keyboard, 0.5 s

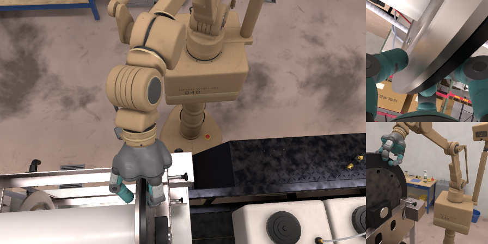R -57 588 92, 4 75 -66, 100 0 7, 29, tips 0 -33 120, 18 11 114, -18 10 115. Camera 2374, 2 92 38, 100 -3 0

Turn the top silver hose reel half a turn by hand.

> z40 thumb 0 -11 1 index 18 11 4 middle -21 11 3
